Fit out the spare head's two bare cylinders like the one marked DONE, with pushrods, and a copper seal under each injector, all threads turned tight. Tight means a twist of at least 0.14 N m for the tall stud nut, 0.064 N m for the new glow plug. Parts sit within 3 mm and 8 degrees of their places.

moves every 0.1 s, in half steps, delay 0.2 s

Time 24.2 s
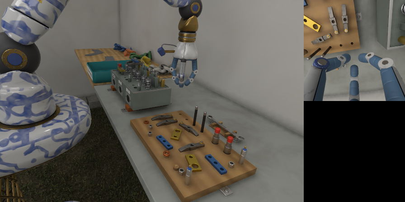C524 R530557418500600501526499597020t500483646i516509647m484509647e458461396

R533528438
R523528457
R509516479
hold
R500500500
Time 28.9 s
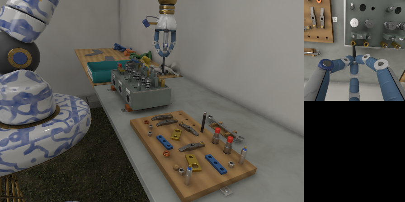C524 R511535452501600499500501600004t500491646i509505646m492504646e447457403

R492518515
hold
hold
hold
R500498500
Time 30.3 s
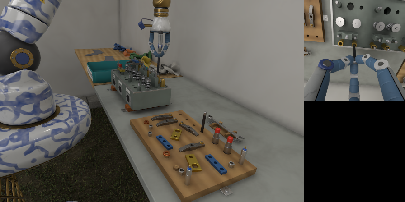C524 R507538459501600500498500600004t500491646i509505646m492504646e446459408

R499526498503500501500
R500544500
R501560502
R500568500
R500566500
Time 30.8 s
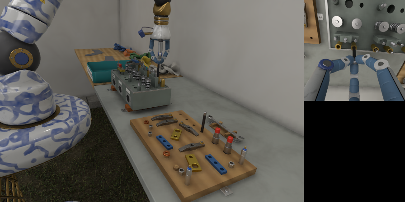C524 R507547459500600504498496600004t500491646i509505646m492504646e447459407

R499548498t500508496i488492492m513492491
R499528498
R500514500
hold
R500502500
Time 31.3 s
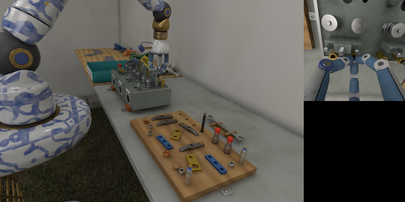C524 R507559459500600504498496600003t500490646i509505646m492504646e450462410

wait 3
Rt500507497i491494495m510494494
Rt500502499i497498498m503498498
R500498500t500499500i501500500m499500500
R499492498t500499500i501501500m499501500
R499472498t500498500i501501500m499501500
R503452492t500498500i502501500m498501500
R516448467500502500500t500495500i504502500m495503500
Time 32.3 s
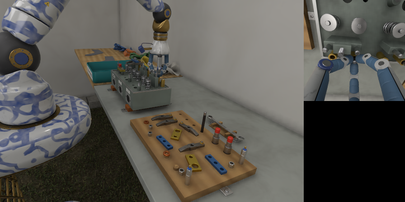C524 R507560459500600504498496600007t500489646i511505646m490505646e450463410

R533458438498506501500t500495500i504503500
R544480416498510501500
R548502410498510501500
R549516407498510501500t500499500m499501500
R549520407498510501500
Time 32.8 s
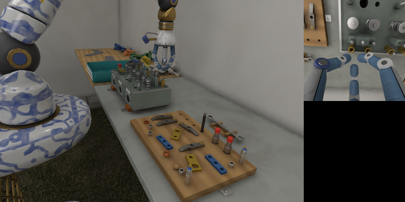C524 R513549447500600503502497600017t500483646i515508646m486508646e449459403

R549520407497510499500e522504482
R549520407497510499500e525506483
R549520407499510498500e529510478
R549520407500510500500e533514476
R549520407498510501500
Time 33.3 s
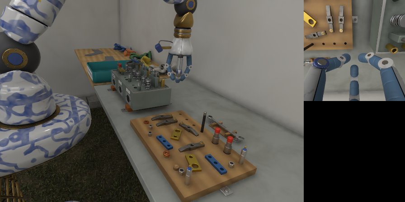C524 R526554423500600502511498599019t500482646i515509646m485509646e456459397

R549520409497508499500
R547524408497508499500
R543524414499510498500
R536528434499508498500
R523526457
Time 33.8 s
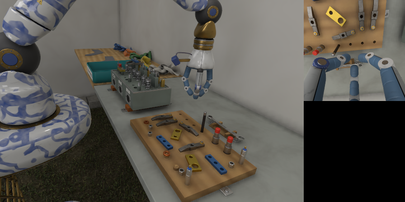C524 R539560398500600501519499598019t500482646i515509646m485509646e465464390

R511516478498502501500
hold
hold
hold
R498510501499500498500
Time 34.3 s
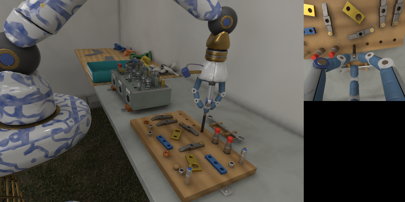C524 R545565388500600500523500597019t500482646i515509646m485509646e471468386

R498522501
R498524501499500498500
R500518500
R500510500
R500506500
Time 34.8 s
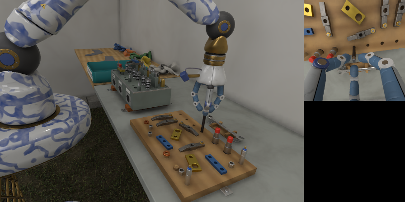C524 R545568388500600500523500597019t500482646i515509646m485509646e472469387

hold
hold
hold
Rt500504500i496498500m504498500
hold
Rt500504500i496498500m504498500
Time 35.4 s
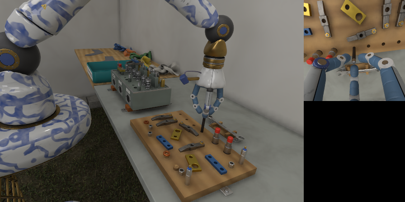C524 R545570388501600500523500597019t500482646i515509646m485509646e472469387

Rt500504500i496498500m504498500
Rt500504500i496498500m504498500
Rt500504500i496498500m504498500
Rt500505500i496497500m504497500
Rt500502499i496498498m504497498
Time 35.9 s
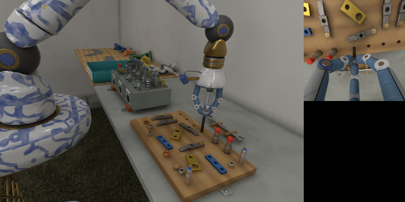C524 R545570388501600500523500597007t500489647i510506647m490506647e472469387

Rt500506496i491495494m509495494
Rt500510493i486492490m514492490
hold
hold
Rt500509495i488493492m512493492
hold
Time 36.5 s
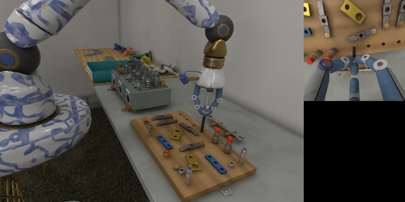C524 R545570388501600500523500597003t500490646i508505646m492505646e472469387

hold
R500472500
R497446506
R482434530
R468436560
R457444579
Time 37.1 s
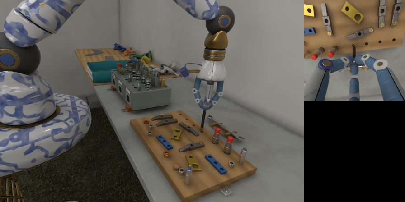C524 R544563389501600500523500597003t500490646i509504646m492505646e470467387

R453454588500502500500
R452460590
R451464591
R452464590
R451464591501502502500e465488527
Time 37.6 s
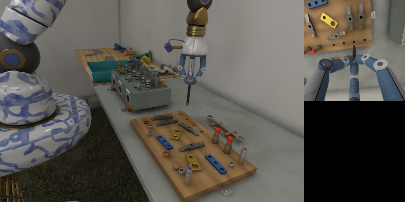C524 R532550411502600500524500597003t500490646i509504646m492505646e458459392

R452464590e467492528
R452464590
R452466590
R453470588
R463484571
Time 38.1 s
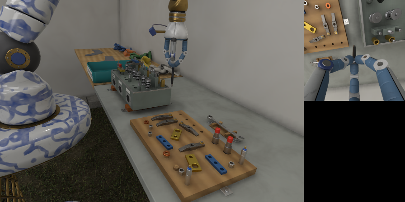C524 R519540435501600500525500597003t500490646i509504646m492505646e449456399

R474498550
R486504525
R495500507500502500500
R500500500
hold
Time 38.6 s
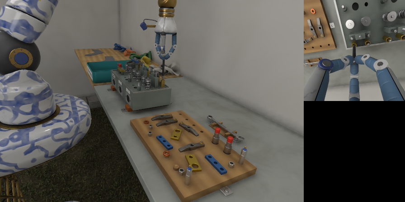C524 R512538449501600500525500597003t500490646i509504646m492505646e446457404

hold
hold
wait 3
R503506496503500501500
R504514495
R504520498
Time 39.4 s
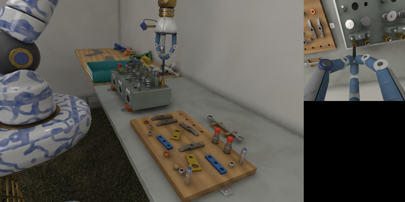C524 R512538448501600500526500597003t500490646i509504646m492505646e446457404

R502526499
R500542500
R500560500
R500568500
R500564500
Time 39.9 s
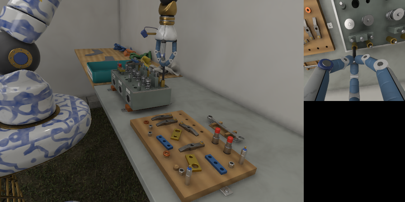C524 R513546448500600501526499597003t500490646i509504646m492505646e447458405

R500548500
R499530498
R499514498
R500506500
hold
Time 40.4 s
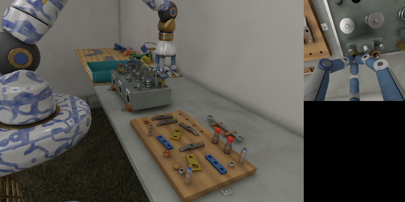C524 R513559448501600501526499597003t500490646i509504646m492505646e451461407

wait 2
Rt500505498i494497497m506496497
R500500500500498500500t500501500i499500500m501500500
R500498500t500499500i501500500m499500500
R500494500500500500500t500498500i501501500m499501500
R499474498t500498499i502501499m498501499
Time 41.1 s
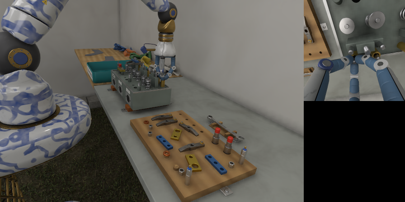C524 R513560448501600501526499597005t500489646i509505646m491505646e451462408

R498452496500502500500t500497499i502501499m498501499
R493430483500506500500t500492500i507504500m492504500
R489426465500510500500i507504501m492504501
R480464440500514500500t500494501i506504501
R475514423501518502500
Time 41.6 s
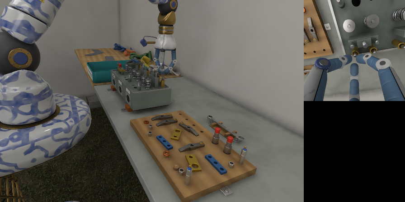C524 R512551447501600501527499596013t500485645i512507646m488507646e448458405

R474548419499520503500m499501500
R474558419498520501500e485488481
R473562422498520501500e488490486
R473562422500520500500
R475564421498520501500
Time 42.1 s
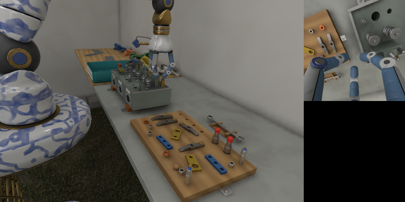C524 R506554428500600501542499591026t500479646i518510647m482510647e442452396

R475564423498518501500
R476564424498518501500
R476562429500518500500
R481554447500514500500
R488542468498510501500
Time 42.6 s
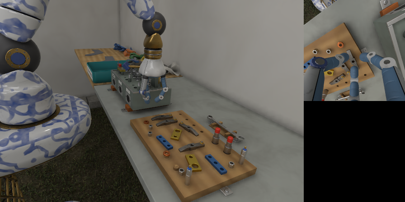C524 R500571407500600501557499582026t500479646i518510647m482510647e443451392

R494522485
hold
R499500498
R500500500
R501502502
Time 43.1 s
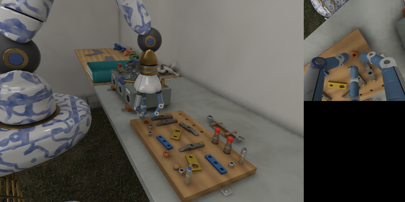C524 R497580399500600500564500577026t500479646i518510647m482510647e448453392

R501512502499500498500
R501522502
R500524500
R500518500
R498510501
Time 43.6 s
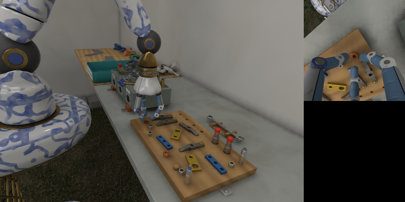C524 R497583399500600500564500577026t500479646i518510647m482510647e449454393

R500506500
hold
hold
hold
Rt500505500i496497500m504498500
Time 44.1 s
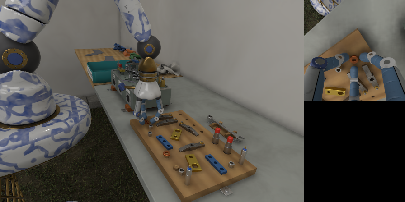C524 R497586400501600500564500577026t500479646i518510647m482510647e451456394

hold
Rt500505500i495497500m504498500
Rt500505500i495498500m504497500
Rt500505500i495498500m504497500
Rt500505500i495497500m504497500
Rt500505500i495497500m505497500
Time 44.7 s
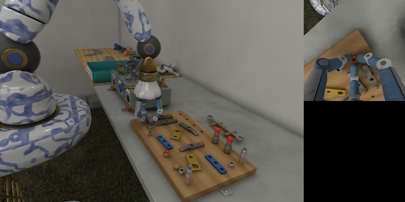C524 R497586400501600500564500577014t500486647i513507647m486508647e451456394

Rt500501499i497498498m503499498
Rt500503498i494497496m506497496
Rt500505498i492496496m507496496
hold
hold
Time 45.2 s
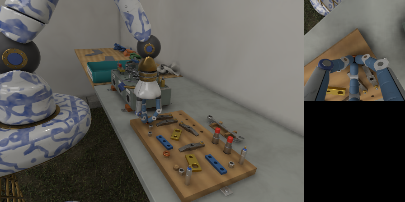C524 R497586400501600500564500577005t500490646i509505646m490505646e451455394

Ri494496497
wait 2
R498474501
R498444501500502500500
R496414502502504499500
R497398508500508500500
R490398528500510500500
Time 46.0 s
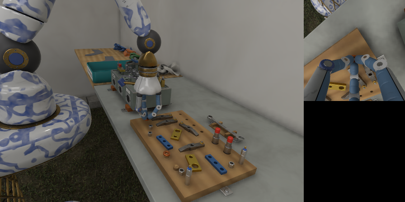C524 R497580400501600500564500577004t500490647i508505647m490505646e447453392

R481408550500512500500
R473432573498512501500
R467456592499512503500
R463476603501512502500
R460486604500512500500
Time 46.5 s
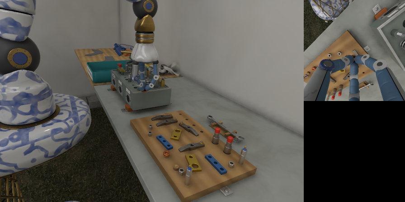C524 R493556409502600500571499571004t500490647i508505647m490505646e431446384

R460488604500512500500
R462488605501512502500
R462490605503512501500
R462492605503512501500e494514548
R461498604502512499500
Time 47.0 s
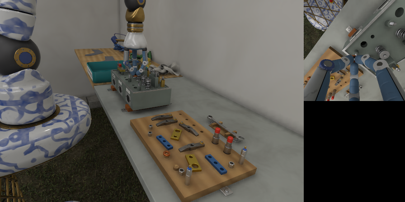C524 R483551436501600499578500562004t500490647i508505647m490505646e429447392

R462510601502512499500
R469538584502512499500
R475566565501510502500
R486570539501506502500
R497558515
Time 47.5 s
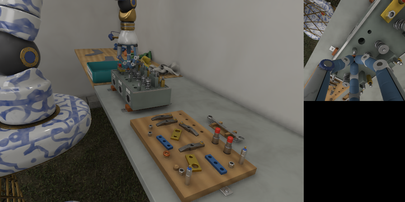C524 R473554463501600499585499553004t500490647i508505647m490505646e428452406

R500532500502500499500
hold
hold
R502500499
hold
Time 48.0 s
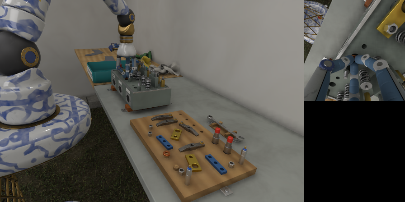C524 R471566468501600499586500551004t500490647i508505647m490505646e430457414

hold
R501502502503500501500
R504506503505500502500
R504508503
R501506502
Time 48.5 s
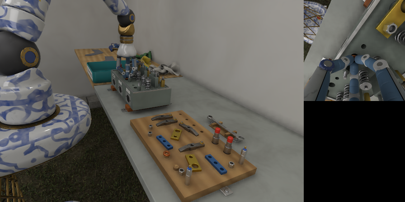C524 R471566468500600501586499551004t500490647i508505647m490505646e430457414

R498504501
hold
R500502500t500504498i495497497m505497498
R500502500
hold
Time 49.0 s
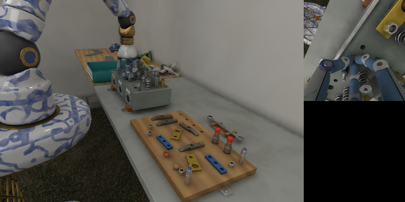C524 R471567469500600502586499551004t500490647i508505647m490505646e431457414

hold
hold
Rt500501498i498499498m502499498
R500498500t500495499i504503499m497503499
R500494500t500491500i508505500m493505500
R500470500t500490501i509505501m492505501
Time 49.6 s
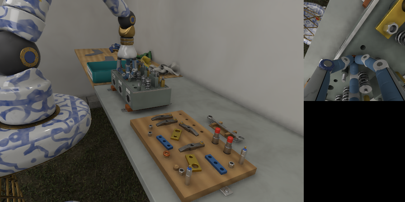C524 R471567469500600502586499551004t500490647i508505646m490505647e431457414

R502448495t500494501m494503501
R510436472500492500500
R520438447500484500500
R529460422500476500500
R534486406498470501500
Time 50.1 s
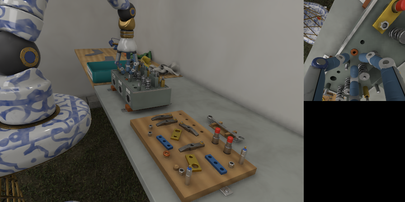C524 R472558466500600502585499553023t500480647i517510647m483510647e430454409

R536504400498468501500
R538510399498468501500
R537510397499468498500
R536510400499468498500
R536510400497466499500
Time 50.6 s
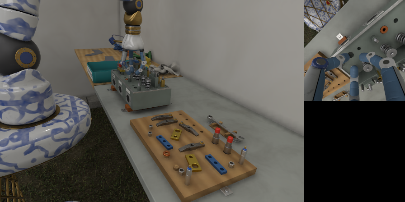C524 R481554443499600502568499573024t500480647i517510647m483510647e430448395

R538512399497466499500
R538512399500468500500
R536512400500468500500
R536510400497466499500
R536510400497466499500
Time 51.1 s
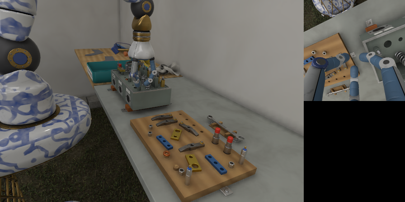C524 R491557416500600503544498590024t500480647i517510647m483510647e432446385

R538510399499468498500
R538510399499468498500
R538510399497466499500
R539510401497466499500e533510490
R536512400499466498500e536512488
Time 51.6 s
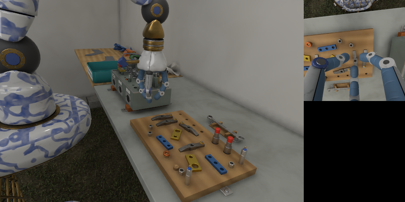C524 R501560389499600502515498599024t500480647i517510647m483510647e438447380

R536510400498468496500
R538510399498468496500
R539512401497466499500
R539512401497466499500
R536512400499468498500
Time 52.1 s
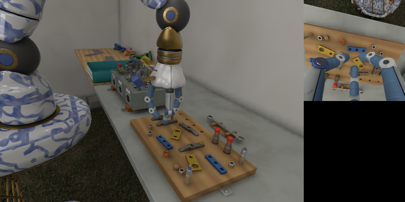C524 R511563362500600501485499599024t500480647i517510647m483510647e448450375

R535518403499468498500
R533526411497470499500
R524534438497478499500
R514534466499488498500
R504522487
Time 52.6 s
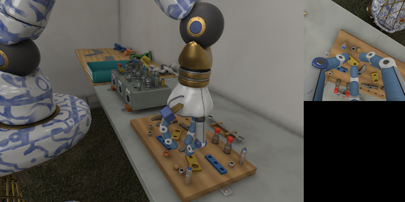C524 R520568336500600501457499590024t500480647i517510647m483510647e461457364

R501508497
hold
hold
R502512499
R505524497
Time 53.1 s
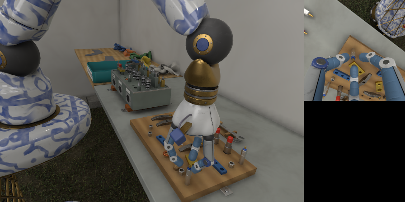C524 R522573332500600500452500588024t500480647i517510647m483510647e464461361

R505524497
R502518499
R498510501
R498506501
hold
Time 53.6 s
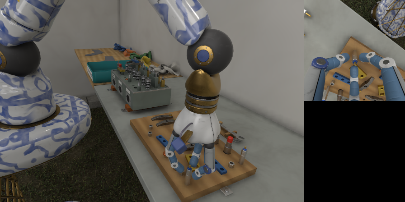C524 R523577331500600500452500588024t500480647i517510647m483510647e467463360

hold
R500500500
hold
Rt500503500i497499500m503499500
Rt500506500i495498500m505497500
hold
Rt500506500i495497500m505497500
Rt500506500i495497500m505497500
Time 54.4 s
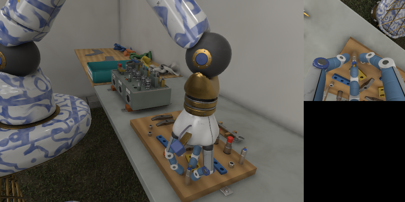C524 R523578331500600500452500588020t500482647i516509647m484509647e467463360

Rt500505500i495497500m505497500
Rt500501499i499499499m502499499
Rt500505497i494496496m507496496
Rt500509495i489493493m511493493
Rt500512494i485492491m514492491
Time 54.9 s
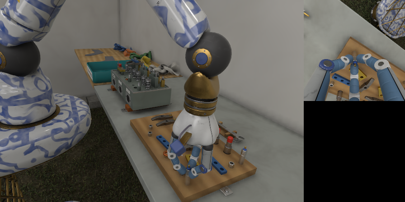C524 R523578331500600500452500588009t500488648i511507648m489506648e467463360

hold
hold
R500470500
R497438504
R490418523499492498500e454462524
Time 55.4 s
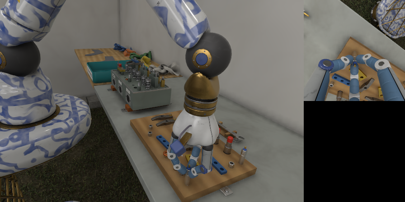C524 R523578331500600500452500588007t500489646i510506646m490506646e467463360

R483416545500480500500e444458531
R474432572500472500500
R466454590501466502500
R462470601501464502500
R461480604501464502500
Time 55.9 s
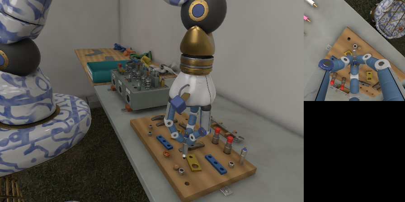C524 R519560340501600500442501581007t500489646i510506646m490506646e455453366

R460484604500464500500
R460484604500462500500
R460482604501462502500
R461482604501464502500
R461484604501464502500
